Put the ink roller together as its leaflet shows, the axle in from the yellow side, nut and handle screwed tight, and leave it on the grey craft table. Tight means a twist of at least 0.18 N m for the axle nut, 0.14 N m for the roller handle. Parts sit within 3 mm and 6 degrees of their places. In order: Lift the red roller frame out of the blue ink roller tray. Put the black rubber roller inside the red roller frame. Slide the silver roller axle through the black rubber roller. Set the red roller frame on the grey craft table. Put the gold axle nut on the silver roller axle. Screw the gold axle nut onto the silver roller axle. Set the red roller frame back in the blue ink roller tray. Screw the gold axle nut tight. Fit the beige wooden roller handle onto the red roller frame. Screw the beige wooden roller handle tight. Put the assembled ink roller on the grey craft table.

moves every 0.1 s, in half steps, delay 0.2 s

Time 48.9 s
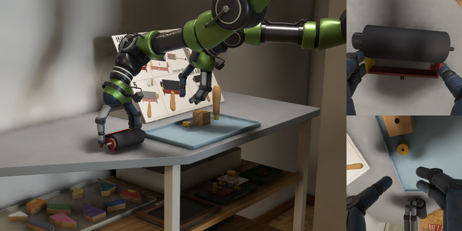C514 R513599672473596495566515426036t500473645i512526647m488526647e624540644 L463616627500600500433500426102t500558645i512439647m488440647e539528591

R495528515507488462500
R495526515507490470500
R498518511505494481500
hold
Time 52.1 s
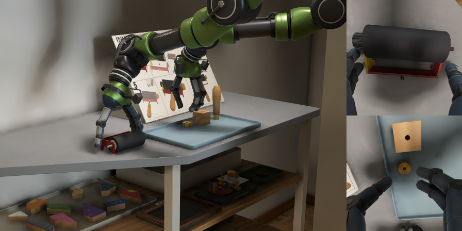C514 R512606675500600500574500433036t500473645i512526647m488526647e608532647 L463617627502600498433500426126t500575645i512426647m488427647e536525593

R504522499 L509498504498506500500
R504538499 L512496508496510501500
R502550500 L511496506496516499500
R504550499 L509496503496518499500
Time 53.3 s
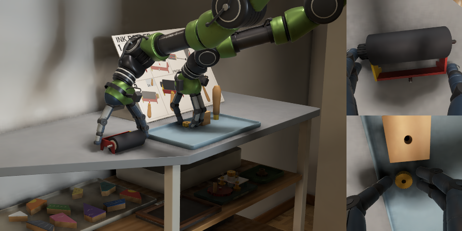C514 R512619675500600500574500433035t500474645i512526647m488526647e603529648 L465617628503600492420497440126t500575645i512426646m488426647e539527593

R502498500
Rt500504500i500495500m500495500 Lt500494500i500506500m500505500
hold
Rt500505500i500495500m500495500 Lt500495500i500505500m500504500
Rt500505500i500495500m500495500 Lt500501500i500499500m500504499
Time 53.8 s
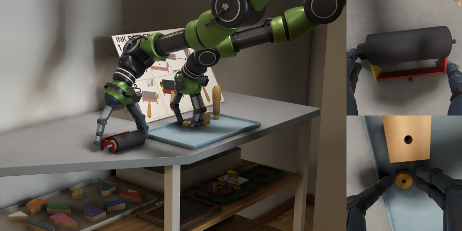C514 R512619675500600500574500433029t500476645i512523647m488523647e603529648 L465617628503600492420497440125t500572645i512430647m488430647e539527593

Rt500504500i500495500m500495500 Li500500501m500504500
Rt500505500i500495500m500495500 Lm500504500
Rt500505500i500495500m500495500 Li500501500m500505500
Rt500501499i500499499m500499499 Lm500505500
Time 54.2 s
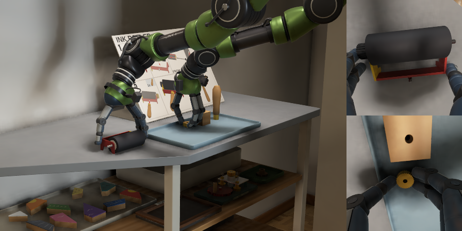C514 R512619675500600500574500433020t500481646i512518647m488518647e603529648 L465617628503600492420497440124t500573645i512430647m488434647e539527593

Rt500505498i500496498m500496498 Lm500505500
Rt500510496i500492497m500492497 Lm500505500
Rt500512495i500491497m500491497 Lm500505500
Rt500511496 Lm500505500
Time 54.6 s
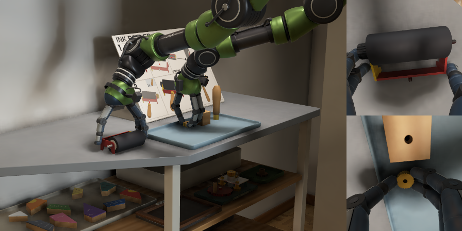C514 R512619675500600500574500433018t500482645i512517646m488517646e603529648 L465617628503600492420497440121t500573645i512430646m488441647e539527593

Ri500491497m500491497 Lm500505500
Lm500505500
Lm500505500
Lm500505500
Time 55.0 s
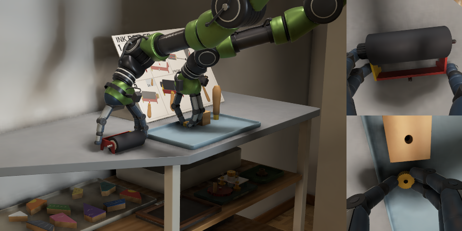C514 R512619675500600500574500433017t500483645i512517646m488517646e603529648 L465617628503600492420497440118t500573645i512430646m488447647e539527593

Lt500496501i500503501m500502500
Lt500485504i500511503m500509501
Lt500475505i500519504m500517500
Lt500472505i500522504m500521499
R502494500 L504488499t500472504i500523503m500522499
R502482500 L504466501t500473504
R504468499498500502500 L509448504502494498500m500523499
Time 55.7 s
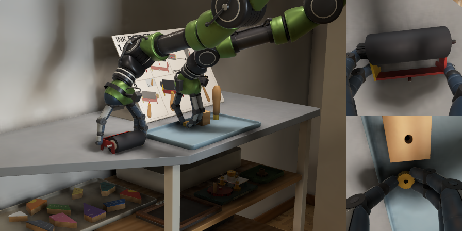C514 R512619675500600500574500433017t500483645i512517646m488517646e603529648 L465617628503600492420497440112t500569646i512432647m488448647e539527592

R506456501499502504500 L520440511501482494500
R509454503495504507500 L531448515502468489500
R509458504492506512500 L536460520502460487500
R511470504491510516500 L536474520501458486500
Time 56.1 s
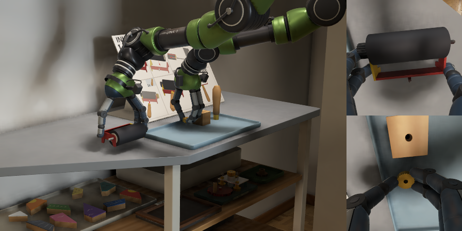C514 R512612675498600499573501432017t500483645i512517646m488517646e608532648 L468608629507600493426500433111t500569646i512432647m488448647e541529591

R511480504489512518500 L536480520501456484500
R511486504487512521500 L538482520503456483500
R513486506487512521500 L538480520503456485500
R515486505487512521500 L538480520503458485500
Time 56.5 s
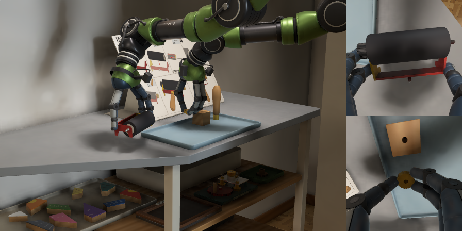C514 R513609676489599494569503428017t500483645i512517646m488517646e615536648 L473605633516599497444506418111t500569646i512432647m488448647e538525595

R517484503487512521500 L538482520503458485500
R517486505485512521500 L540482519503458483500
R519484505485512519500 L538482520503456485500
R519484505485514519500 L533484525506456487500
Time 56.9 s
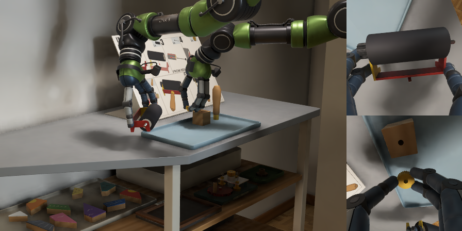C514 R515606676476596487563506423017t500483645i512517646m488517646e623539647 L480603637524597505468512406111t500569646i512432647m488448647e536523597

R521484504485514519500 L524490532511458492500
R523484504485514519500 L513492540517460495500
R525482504485512519500 L510494543520460498500
R525482504485512519500 L508494543520460498500
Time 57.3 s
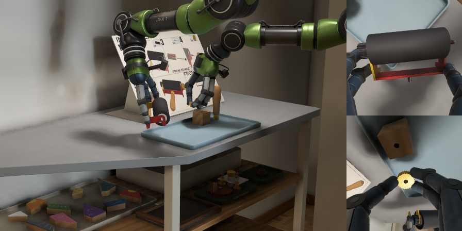C514 R517604677463591481556505417017t500483645i512517646m488517646e631542647 L485601642528595516495518402111t500569646i512432647m488448647e535522596

R527482501485514519500 L509492541520458498500
R527480501485514519500 L509490539520458496500
R527480503485514519500 L513488536519458494500
R529480503485512517500 L514488534519460493500
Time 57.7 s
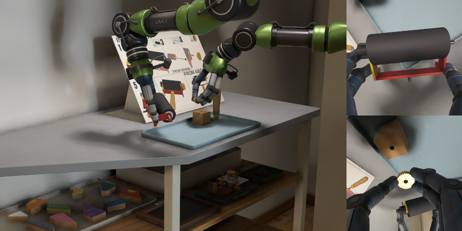C514 R522600678450583476547503412017t500483645i512517646m488517646e639544645 L486600652521591536523531408111t500569646i512432647m488448647e536524594

R531480503485512517500 L516488532517458491500
R531480501483514517500 L516486530517458491500
R533480500483514517500 L519484527516458489500
R533480500483514517500 L520482523516460487500
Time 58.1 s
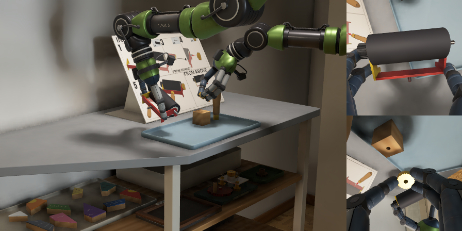C514 R526597678441576473541500409017t500483645i512517646m488517646e646546643 L488599657515586548544538419111t500569646i512432647m488448647e539528591

R535478500485514517500 L524480520513460483500
R535478500485514517500 L528480519513460481500
R535478500483514517500 L531480517511462480500
R535478500483512517500 L535480514510462476500
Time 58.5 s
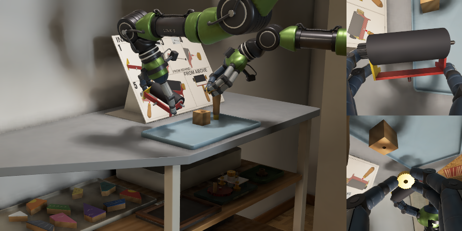C514 R531593678431566472533494406017t500483645i512517646m488517646e654546640 L491596662508581558566539436111t500569646i512432647m488448647e543531587

R535478500483512517500 L539478511510462474500
R536480498482514515500 L544478506507464472500
R536478498482514515500 L549478503505466473500
R536478498482514515500 L557478500505468471500
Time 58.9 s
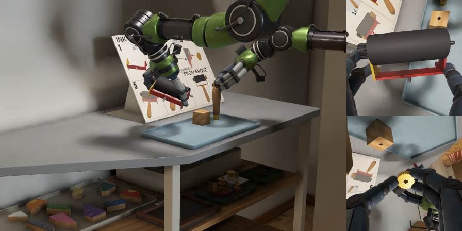C514 R537589679422556471526487404017t500483645i512517646m488517646e661546636 L497593665504577564585532457111t500569646i512432647m488448647e549535583

R536478498482514515500 L564478495502468467500t500475504i500523504
R538478495482514515500 L573478489500470465500
R536478496482514515500 L585480485498472464500
R538478495482512515500 L591482484496476464500
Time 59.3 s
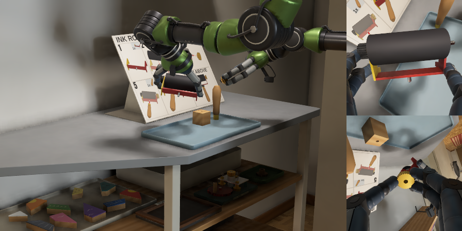C514 R543585679415545473519479404017t500483645i512517646m488517646e668545631 L507589665505575566596515476111t500569646i512432647m488448647e556540578

R536478496482512515500 L585484487496476468500
R536476496482514515500 L568486494498476476500
R536478496482514515500 L545490500499478484500
R532480496482512515500 L525492502500484490500
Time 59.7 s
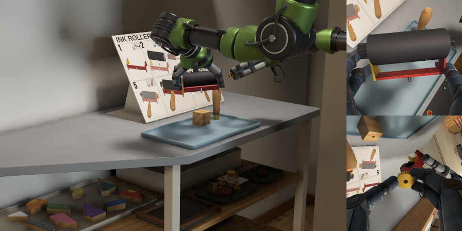C514 R549581678409534475514470406017t500483645i512517646m488517646e674544627 L522586663509575565600495492111t500569646i512432647m488448647e566544571

R523482494484512515500 L513494502501492496500
R509488492488510512500
R490494492491506508500
R478500490 L500498498502500500500
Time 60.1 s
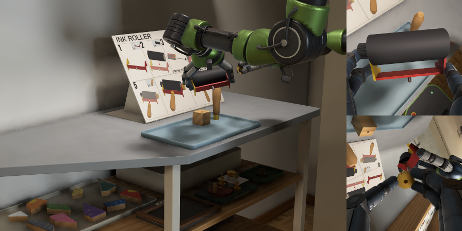C514 R554577677404522480509460409017t500483645i512517646m488517646e679543623 L527585663508575565599489501111t500569646i512432647m488448647e569544569

R474502490
R479502494
L502496498
hold
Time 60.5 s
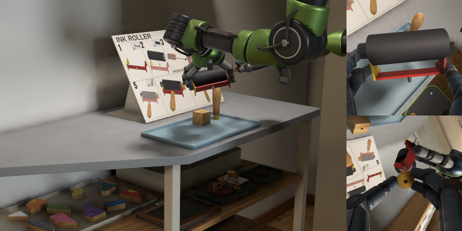C514 R550578676404520481509459409017t500483645i512517646m488517646e677543626 L526586663508575566599488501111t500569646i512432647m488448647e569544569

R502500498
hold
hold
hold
hold
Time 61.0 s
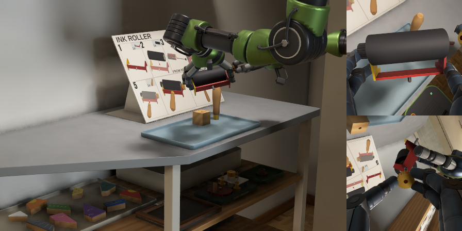C514 R549578676404521481509459409017t500483645i512517646m488517646e677544626 L527585663508575566599489501111t500569646i512432647m488448647e569544569

L500500498
R502500498
Rt500509497m500490496
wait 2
R499502496500502500500
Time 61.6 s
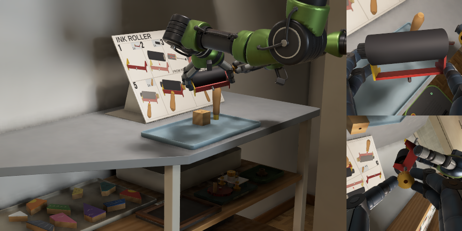C514 R549578676404521481509459409017t500483645i512517646m488516646e677544626 L526586663508575566599489501111t500569646i512432647m488448647e569544569

R499504492500504502500
R498506490
R499506492
R499504496500502500500
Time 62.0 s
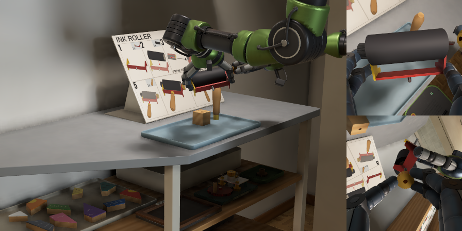C514 R549579675404520482508459409017t500483645i512516646m488516646e677543627 L526586663508575566599489501111t500569646i512432647m488448647e569544569

hold
R502498498
R502498498
hold
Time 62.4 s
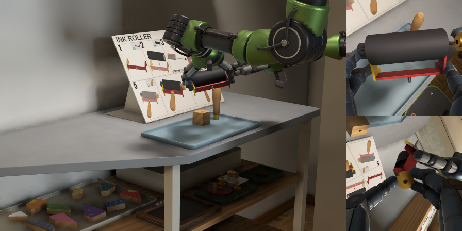C514 R548580675403520483507459409017t500483645i512516646m488516646e677543627 L526586663508575566599489501111t500569646i512432647m488448647e569544569

hold
R498500498
R495500497
R491500497
R491500496
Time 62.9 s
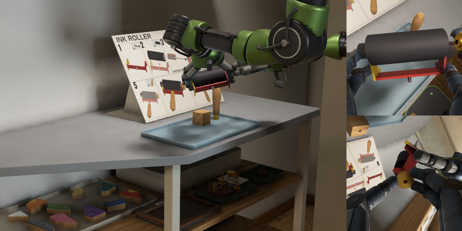C514 R548580675404520483507459409017t500483645i512516646m488516646e677544627 L526586663508575566599489501111t500569646i512432647m488448647e569544569

R489502496
R489502496
R489500498
R491500497
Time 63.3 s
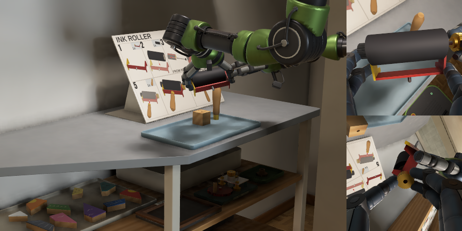C514 R546580674404520483507459409017t500483645i512516646m488516646e676544628 L526586663508575566599489501111t500569646i512432647m488448647e569544569

R495500497
hold
hold
hold
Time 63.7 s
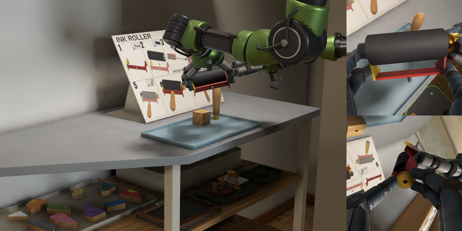C514 R544580674404520483507459409017t500482645i512516646m488516646e675544629 L526586663508575566599488501111t500568646i512432647m488448647e569544569

R502498500485502497500 Lt500476504i500524504
R500498500466506492500
R500498498433512488500
R500498498405518482500
R501498496387522480500
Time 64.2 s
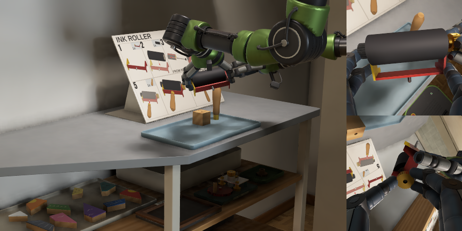C514 R544581674404521483504447415017t500482645i512516646m488516646e674544629 L526586663508575566599488501111t500569646i512432647m488448647e569544569

R499496496382524479500
R501498496380524479500
R499496496380522477500m500492497
R500496498378522477500
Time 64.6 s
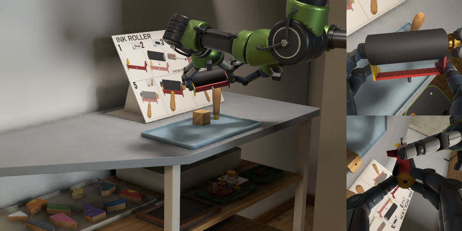C514 R544581674404520483487407467017t500482645i512516646m488516646e667546631 L526586663508575566599488501111t500569646i512432647m488448647e569544569

R500496498378522477500
R500498498378524479500
R500496498378524479500
R500496498378522479500
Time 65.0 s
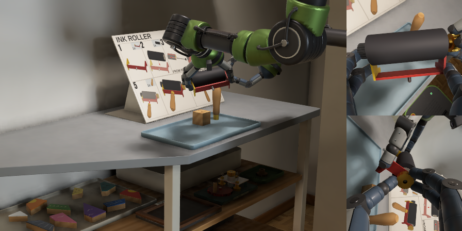C514 R544580673404520482474417549016t500482645i512516646m488516646e659546636 L526586663508575566599488501111t500569646i512432647m488448647e569544569

R500496500378522479500
R500498500378522479500
R500498500378524479500
R502498500380524479500
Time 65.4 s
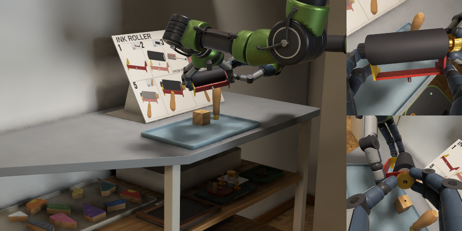C514 R544580673403519482477468592016t500482645i512516646m488516646e654546641 L526586663508575566599488501111t500569646i512432647m488448647e569544569

R502498500380524479500
R500498500380524479500
R500498500379524481500
R500498500381524481500
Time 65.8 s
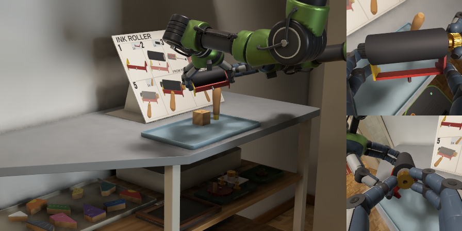C514 R544580674403519483492541591016t500482645i512516646m488516646e654546641 L526586663508575566599488501111t500569646i512432647m488448647e569544569

R502498500381526481500
R502498498380526479500
R502498500380526479500
R502498500381524481500
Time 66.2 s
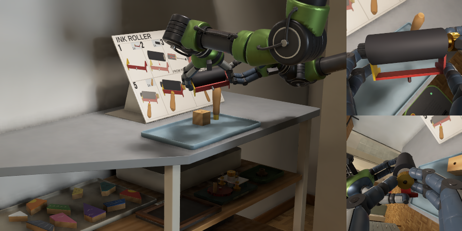C514 R544580674403519483514594530016t500482645i512516646m488516646e658546637 L526586663508575566599488502111t500569646i512432647m488448647e569544569

R502500500385524482500
R502500498406520484500
R502500498433514488500
R502498498464508494500
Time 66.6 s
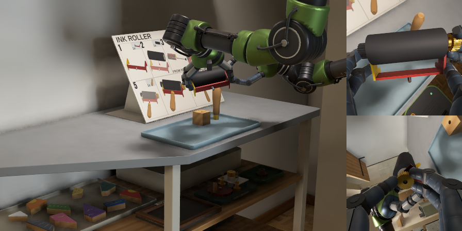C514 R544580674403519483525588460016t500482645i512516646m488516646e666546632 L526586663508575566599488502111t500569646i512432647m488448647e569544569

hold
hold
Lt500477504m500524499
hold
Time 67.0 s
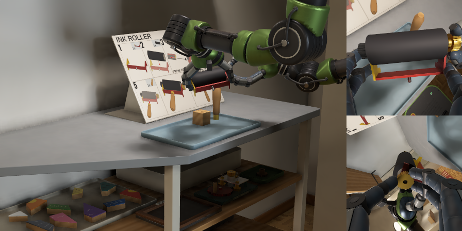C514 R544580674403519483526580446016t500482645i512516646m488516646e668546631 L526586663508575566599488501111t500569646i512432647m488448647e569544569

Rt500508497i500494498m500494498
R500498500502500500500t500503499i500498499m500498499
R500498500504500501500t500499500i500501500m500501500
R500498500506500501500t500498500i500502500m500502500
R502498498511498502500t500496500i500503500m500503500
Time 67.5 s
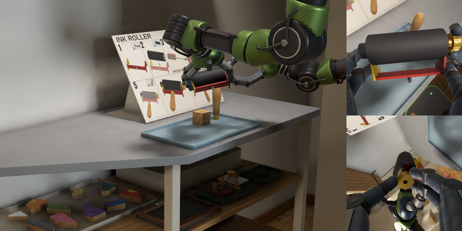C514 R544580674403520483526580446018t500482645i512517646m488517646e668546631 L526586663508575566599488501111t500569646i512432647m488448647e569544569

R508496499519496503500
R516494497532492506500t500498500
R514494498563486511500
R510496498592480516500
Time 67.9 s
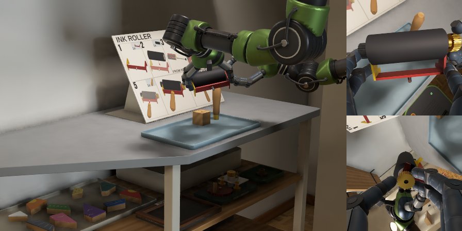C514 R545580674403520483525585454025t500478645i512520646m488520646e667546631 L526586663508575566599488501111t500569646i512433647m488449647e569544569

R504500499613476518500
R502502498620474521500
R502502498620474521500
R502500498620474521500
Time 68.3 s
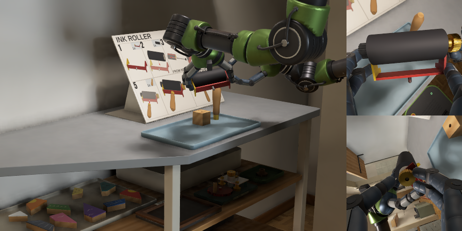C514 R546579674403520484519598509025t500478645i512521646m488521646e661546635 L526586663508575566599489501111t500569646i512433647m488449647e569544569

R502500498622474521500
R502500498622474521500
R502500500622474521500
R502498500622474521500i500501500
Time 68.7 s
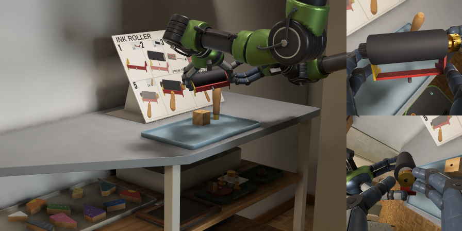C514 R546580674403519484501566575025t500478645i512520646m488521646e656546640 L526586663508575566599489501111t500569646i512433647m488449647e569544569

R502500500621474519500t500499500m500501500
R502500500621474519500
R502500500619474519500i500501500
R502498500619474519500
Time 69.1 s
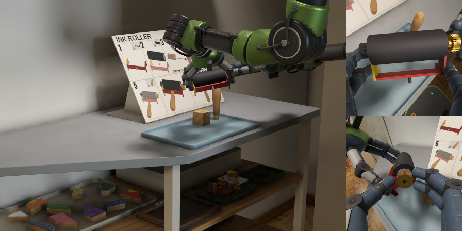C514 R546580674403519484481487597026t500478645i512521646m488521646e655546640 L526586663508575566599489501111t500569646i512433647m488449647e569544569

R502498500622476521500
R502498502622476521500
R502498500622476521500
R502498500621476519500
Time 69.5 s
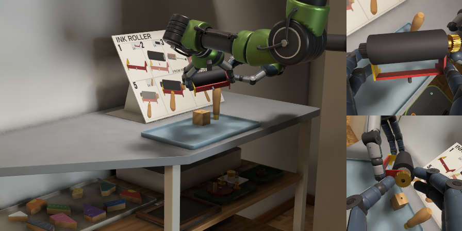C514 R546580674403519483474429566027t500477645i512522646m488522646e659546636 L526586663508575566599489501111t500569646i512433647m488449647e569544569

R502496500622476521500t500500501m500501501
R502496500620476521500
R502496500620478521500
R502496500620478521500
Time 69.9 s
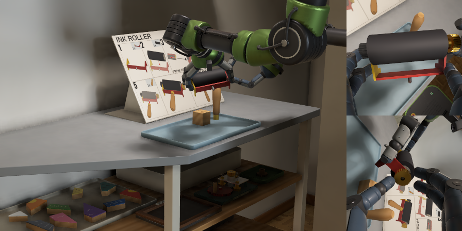C514 R546580675404520482481402495028t500477646i512522646m488522646e667546631 L526586663508575566599489501111t500569646i512433647m488449647e569544569

R502498498622478523500
R502498498616478522500
R497500494595482518500
R493500495565488513500
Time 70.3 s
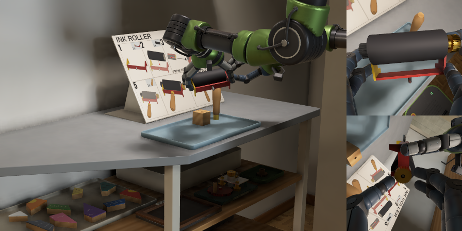C514 R546580675404520483501437422028t500477646i512522646m488523647e674544628 L526586663508575566599489501111t500569646i512433647m488449647e569544569

R493500495536494508500
hold
hold
hold
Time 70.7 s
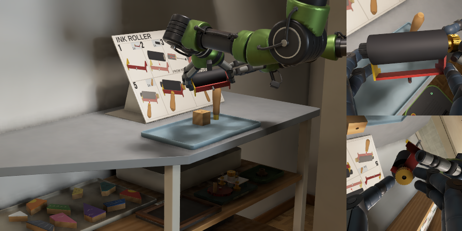C514 R544580674403520483509463407028t500477646i512522646m488523647e675544629 L526586663508575566599489501111t500569646i512433647m488449647e569544569

hold
R504504499492502501500t500506500i500496501m500494500
R506508499484504501500
R504508499473506499500t500506499i500495500
